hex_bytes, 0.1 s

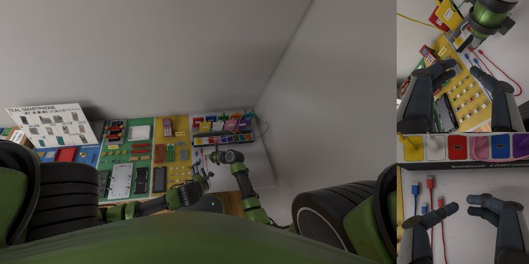R 106 900 315, -1 90 44, 99 -6 14, 13, tips 0 -15 129, 12 14 131, -12 14 131. L 8 783 199, -1 61 79, 67 59 -45, 25, tips 0 22 145, 12 -20 147, -12 -21 146. Base. Head 3 62. Camera 953, 0 88 47, 100 0 0

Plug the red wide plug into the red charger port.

7DD78882682B73D7D0E608008008008008008008008008007FF7FF806800800800CC0800800800800800800800800800800800800800800
